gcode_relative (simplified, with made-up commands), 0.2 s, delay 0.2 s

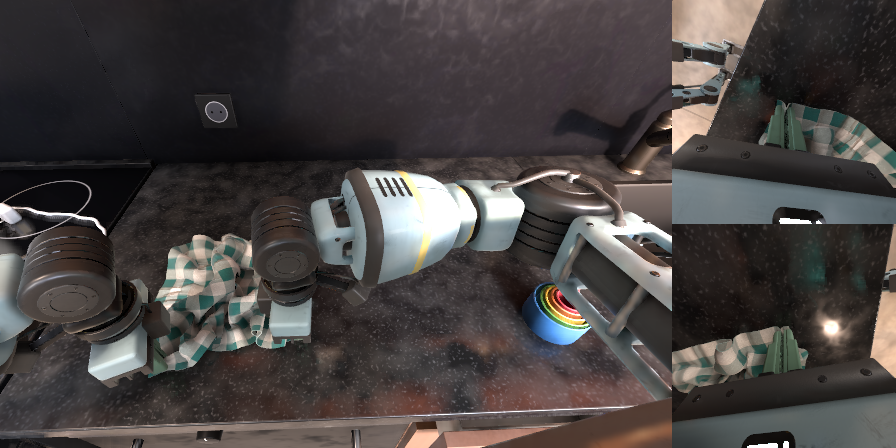R 400 -9 929, 2 0 -100, -98 18 -2, 2. L 393 197 929, 0 0 -100, 98 19 0, 3. Base. Head -12 44. Camera 160 -17 1380, 71 -15 -69, -21 -98 0

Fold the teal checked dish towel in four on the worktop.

T1 G91 G1 X-1.4 Y-1.8 Z18.0 A0.0 B0.0 C0.0 S2.8
T2 G91 G1 X0.4 Y1.8 Z18.0 A0.0 B-0.2 C-0.4 S3.2
